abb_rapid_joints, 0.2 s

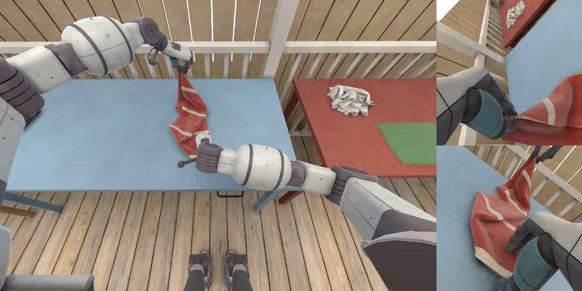R joints 50 28 -78 118 0 -85 74, 517 68 825, 11 1 -99, 99 12 11, 55, tips 21 20 153, 30 96 154, 6 96 155. L joints 90 38 -85 71 96 -44 -56, 897 176 1004, 37 10 -93, -26 96 0, 0, tips 21 -47 153, 30 -62 155, 6 -61 154. Torso joints 541. Base. Head 0 58. Camera 133 0 1504, 53 0 -85, 0 -100 0
T_ROB_R: MoveAbsJ [49.8,27.9,-77.8,118.3,0.2,-85.0,74.2], vmax, fine, tool0;
T_ROB_R: g_MoveTo 55.3;
T_ROB_R: Set_thumb [21.4,20.2,153.2];
T_ROB_R: Set_index [30.0,95.8,154.5];
T_ROB_R: Set_middle [5.9,95.9,154.6];
T_ROB_L: MoveAbsJ [90.4,38.2,-84.7,71.1,96.1,-43.8,-56.4], vmax, fine, tool0;
T_ROB_L: g_MoveTo 0.0;
T_ROB_L: Set_thumb [20.5,-46.6,153.4];
T_ROB_L: Set_index [29.7,-62.2,154.8];
T_ROB_L: Set_middle [6.3,-61.2,154.0];
Set_torso [540.5];
Set_base [0.0,0.0,0.0];
Set_head [0.1,58.0];

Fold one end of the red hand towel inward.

T_ROB_R: MoveAbsJ [50.7,27.3,-76.5,116.6,4.9,-85.2,72.7], vmax, fine, tool0;
T_ROB_R: g_MoveTo 55.0;
T_ROB_R: Set_thumb [21.5,20.0,153.2];
T_ROB_R: Set_index [30.0,95.6,154.5];
T_ROB_R: Set_middle [5.9,96.2,154.6];
T_ROB_L: MoveAbsJ [90.5,38.2,-84.7,71.2,96.1,-43.8,-56.4], vmax, fine, tool0;
T_ROB_L: Set_thumb [26.5,-83.3,136.3];
T_ROB_L: Set_index [28.3,-36.2,142.1];
T_ROB_L: Set_middle [6.7,-50.4,147.6];
Set_base [0.0,-0.1,0.0];
